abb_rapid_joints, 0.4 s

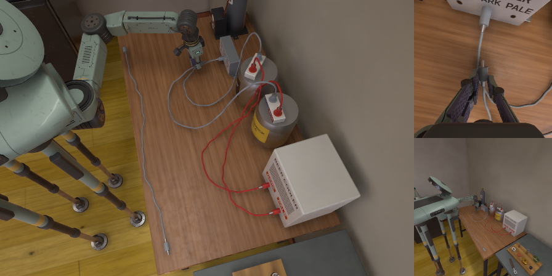R joints -61 95 80 105 -93 -92 -36, 738 67 62, 12 -2 -99, -14 -99 0, 17. Torso joints 557. Base. Camera 279 -677 1100, 24 36 -90, 82 -57 -1
MoveAbsJ [-60.8,94.8,80.4,104.5,-93.0,-92.4,-36.2], vmax, fine, tool0;
g_MoveTo 17.4;
Set_torso [557.0];
Set_base [0.0,0.0,0.0];

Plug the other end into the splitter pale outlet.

MoveAbsJ [-49.8,92.9,81.9,93.7,-90.8,-91.3,-24.3], vmax, fine, tool0;
g_MoveTo 9.7;
Set_base [0.1,-0.1,0.0];
